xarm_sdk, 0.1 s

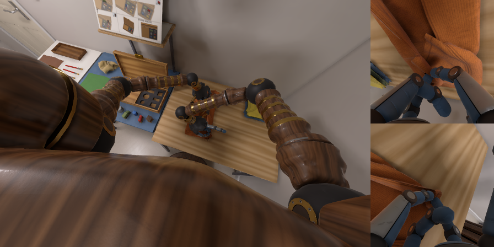R 400 -60 54, 0 -71 -70, -100 1 -1, 1, tips 0 -8 178, 140 0 161, -1 12 179, 26 0 113. L 677 31 55, 21 -41 -89, -42 78 -47, 0, tips 0 8 177, -26 0 114, 1 -12 179, -141 0 161. Base. Head 18 69. Camera 91 20 932, 34 11 -93, 31 -95 0
right.set_servo_cartesian([400.1, -59.6, 53.7, -179.2, -45.5, -91.2])
right.set_gripper_position(2)
right.move_thumb(0.0, -8.5, 178.0)
right.move_index(140.2, 0.0, 160.8)
right.move_middle(-1.5, 11.7, 179.0)
right.move_ring(25.8, 0.0, 113.3)
left.set_servo_cartesian([677.4, 30.6, 55.0, -152.3, -0.3, -152.1])
left.set_gripper_position(0)
left.move_thumb(0.0, 7.8, 177.1)
left.move_index(-26.2, 0.0, 113.9)
left.move_middle(0.5, -11.5, 178.7)
left.move_ring(-140.6, 0.0, 160.6)
base.move(0.0, 0.0, 0.0)
head.move(18.0, 68.7)

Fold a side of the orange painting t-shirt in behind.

right.set_servo_cartesian([400.3, -59.9, 53.8, -179.2, -45.3, -91.2])
right.set_gripper_position(0)
right.move_thumb(0.0, -10.7, 177.4)
right.move_index(139.9, 0.0, 160.9)
right.move_middle(-0.5, 10.7, 177.2)
right.move_ring(25.8, 0.0, 114.1)
left.set_servo_cartesian([677.4, 30.5, 55.1, -152.4, -0.3, -152.2])
left.move_thumb(0.0, 3.0, 174.2)
left.move_index(-26.2, 0.0, 113.6)
left.move_middle(0.0, -5.8, 176.0)
left.move_ring(-140.5, 0.0, 160.7)
base.move(-0.1, 0.1, 0.0)
head.move(18.0, 68.6)
